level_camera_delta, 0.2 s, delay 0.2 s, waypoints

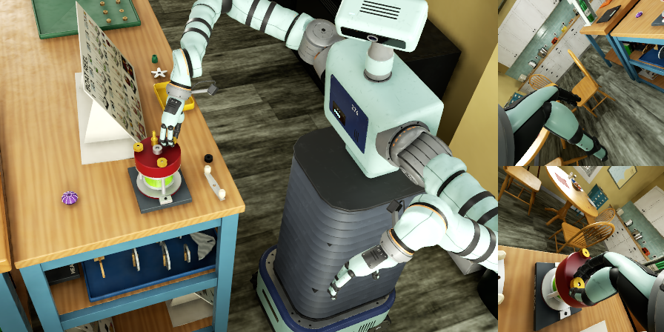R -120 1035 1057, 0 100 1, -43 1 -90, 16, tips 12 27 104, 20 55 105, 5 57 105. L 279 940 584, 0 100 0, 92 0 39, 81, tips 13 10 103, 18 -89 104, 3 -90 105. Base. Camera 1188, 6 73 68, 100 -8 0

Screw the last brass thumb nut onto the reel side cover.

R500500500500474500506t501497500i500503500m500502500 L500500501 B500500500
